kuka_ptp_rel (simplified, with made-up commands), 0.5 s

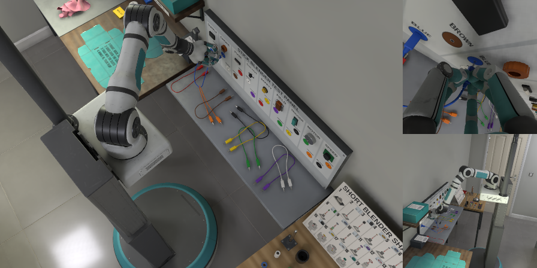R joints -37 70 85 89 -44 47, 666 242 210, 67 -37 -65, -37 -92 14, 6, tips 0 -11 142, 6 -2 140, 6 7 141, -3 13 143, -11 -9 143. Torso joints 956. Base. Camera -69 -649 1692, 25 38 -89, 75 -66 -7

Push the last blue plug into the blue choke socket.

PTP_REL {A1 0.63, A2 0.63, A3 -1.42, A4 0.27, A5 0.30, A6 -1.15}
GRIP(32.0)
SET_thumb({thumb_x 0.0, thumb_y 11.1, thumb_z -12.0})
SET_index({index_x -13.2, index_y 4.1, index_z -19.5})
SET_middle({middle_x -6.9, middle_y -10.2, middle_z -18.9})
SET_ring({ring_x 7.3, ring_y -10.3, ring_z -21.7})
SET_little({little_x 11.2, little_y 4.9, little_z -19.9})
